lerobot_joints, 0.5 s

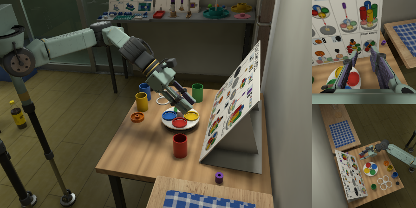R joints -45 89 82 111 123 61 -48, 851 -161 166, 69 -32 -64, -42 -91 0, 35. Torso joints 618. Camera 822 -896 662, -8 83 -56, 100 5 -7
{"j1.pos": -45.2, "j2.pos": 89.4, "j3.pos": 82.5, "j4.pos": 111.3, "j5.pos": 123.3, "j6.pos": 60.7, "j7.pos": -48.4, "grip.pos": 29, "t1.pos": 618.4}

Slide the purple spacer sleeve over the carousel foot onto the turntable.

{"j1.pos": -26.2, "j2.pos": 86.4, "j3.pos": 87.5, "j4.pos": 100.2, "j5.pos": 138.4, "j6.pos": 65.3, "j7.pos": -64.1, "grip.pos": 29, "t1.pos": 617.6}
